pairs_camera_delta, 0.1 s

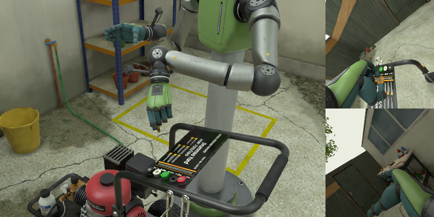R -160 -282 1234, -25 52 -82, -93 -35 6, 96, tips 15 -12 123, 21 106 124, 4 106 125, -13 107 122, -28 104 102. L -15 58 1001, 14 90 41, 15 -43 89, 11, tips 17 -28 106, 18 -64 108, 7 -44 68, -10 -41 61, -21 -40 56. Camera 1544, 2 -85 -53

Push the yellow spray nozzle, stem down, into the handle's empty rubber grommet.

R: position x=+0 y=+0 z=+0 | L: position x=+23 y=+23 z=-38 rotation rx=-0.9 ry=-2.2 rz=-2.1 grip=-3 thumb thumb_x=+0 thumb_y=-1 thumb_z=-1 index index_x=+0 index_y=+4 index_z=-1 middle middle_x=+0 middle_y=+0 middle_z=+0 ring ring_x=+0 ring_y=+0 ring_z=+0 little little_x=+0 little_y=+0 little_z=+0
